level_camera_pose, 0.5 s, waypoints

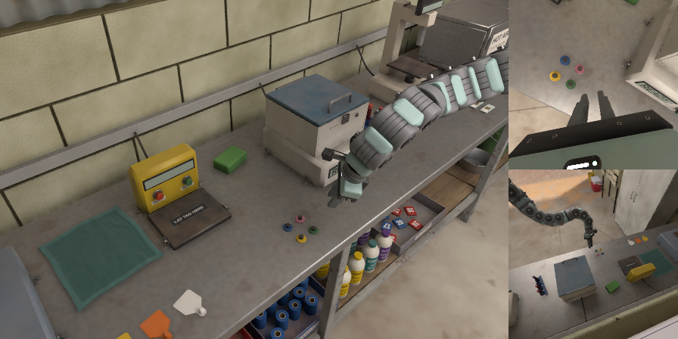R 217 756 781, -18 93 32, 14 -30 94, 22. Base. Camera 855, 0 64 77, 100 0 0
R554689445482593532514470594022 B500500500

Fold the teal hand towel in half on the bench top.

B649466525
